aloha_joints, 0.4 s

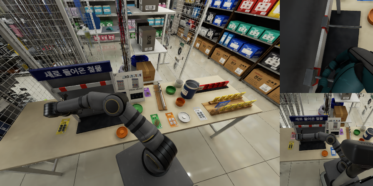R joints -18 56 49 67 -72 74 -149, 547 332 207, 78 27 -56, -27 -66 -70, 0, tips 15 30 90, 17 42 91, 6 37 54. Torso joints 572. Base. Camera 10 123 764, 61 -32 -73, -46 -89 0
[-0.311, 0.973, 0.859, 1.169, -1.251, 1.296, -2.599, 0.00, 0.015, 0.030, 0.090, 0.017, 0.042, 0.091, 0.006, 0.037, 0.054, 0.572, 0.000, 0.000, 0.000]

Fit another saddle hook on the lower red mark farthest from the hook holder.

[-0.320, 0.999, 0.838, 1.182, -1.266, 1.268, -2.568, 0.00, 0.016, 0.034, 0.088, 0.017, 0.040, 0.090, 0.005, 0.037, 0.054, 0.572, 0.000, 0.000, 0.000]
